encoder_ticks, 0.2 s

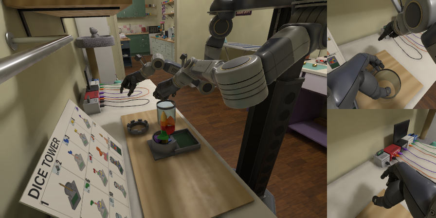R joints 28 13 -18 103 -8 -65 67, 562 -315 173, 56 28 -78, 47 -88 2, 34, tips 15 13 124, 15 81 126, 6 43 74, -10 40 66, -21 39 59. L joints 10 72 -104 101 29 -46 109, 379 -177 176, -21 -55 -81, -95 31 3, 54, tips 15 -12 125, 24 -81 125, 6 -82 125, -10 -40 66, -22 -39 60. Torso joints 631. Base. Camera 628 560 502, -27 -85 -46, -95 32 -4
2369,2200,1846,3223,1961,1311,2805,34,15,13,124,15,81,126,6,43,74,-10,40,66,-21,39,59,2161,2862,866,3196,2382,1520,3287,54,15,-12,125,24,-81,125,6,-82,125,-10,-40,66,-22,-39,60,631,0,0,2048

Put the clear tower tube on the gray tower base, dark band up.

2369,2200,1846,3222,1961,1312,2805,34,14,13,124,15,81,126,6,43,74,-10,40,66,-21,39,59,2118,2762,893,3196,2210,1398,3430,54,15,-12,125,24,-81,125,6,-82,125,-10,-40,66,-21,-39,60,631,0,0,2048
